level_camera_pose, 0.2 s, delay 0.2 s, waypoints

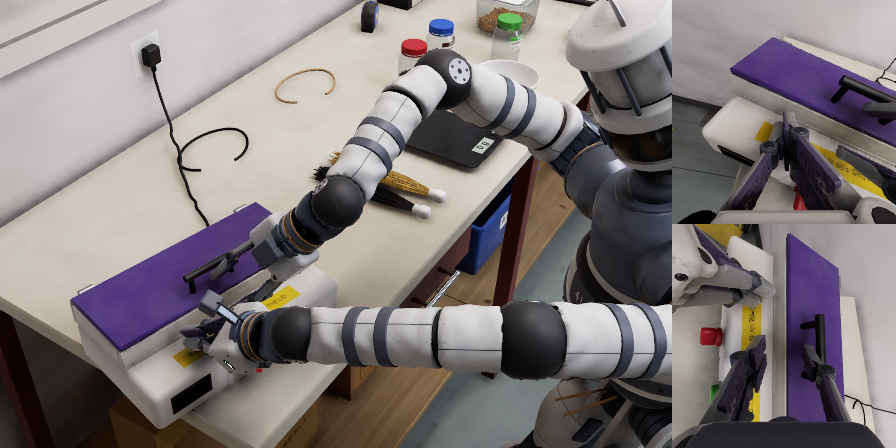R -148 815 883, -66 74 9, -56 -57 60, 46. L -194 847 806, -66 57 49, 43 -25 87, 0. Camera 943, 0 62 78, 100 0 0
R463704471434574509444443560046 L451712451434557549543475587000

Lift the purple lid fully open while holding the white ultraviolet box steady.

R463704471434575509444443560046 L451713451434557549543474587000
